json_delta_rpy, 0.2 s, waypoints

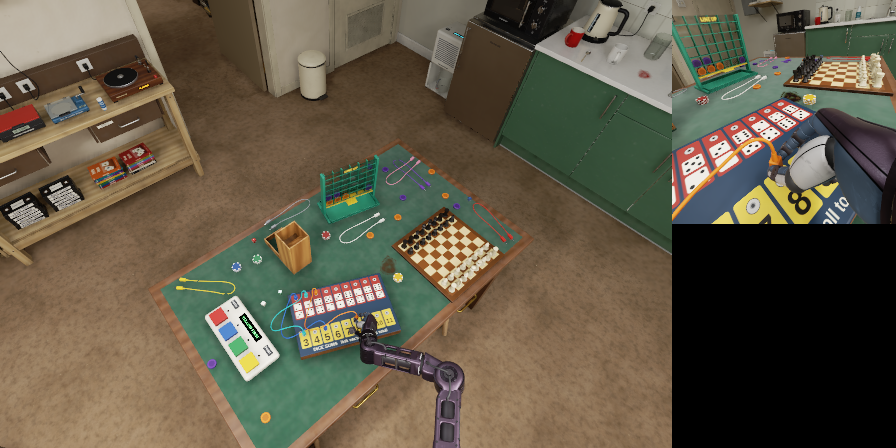R 665 -143 83, 62 36 -69, 51 -86 0, 2, tips 13 29 104, 13 48 105, 6 38 52, -9 36 47, -18 35 42. Base. Camera 145 87 1472, 57 -16 -81, -26 -96 0

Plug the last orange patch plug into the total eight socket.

{"arm": {"position": {"x": 1.4, "y": -2.4, "z": -6.6}, "rotation": {"roll": -0.2, "pitch": -0.4, "yaw": -0.5}, "grip": 0.00, "thumb": {"thumb_x": 2.1, "thumb_y": 13.2, "thumb_z": -4.3}, "index": {"index_x": 2.1, "index_y": -13.3, "index_z": -5.2}, "middle": {"middle_x": 0.0, "middle_y": -0.5, "middle_z": 0.3}, "ring": {"ring_x": -0.3, "ring_y": -0.5, "ring_z": -0.3}, "little": {"little_x": 0.4, "little_y": 0.0, "little_z": -0.1}}, "base": {"forward": 0.0, "left": 0.1, "turn_left": 0.0}}
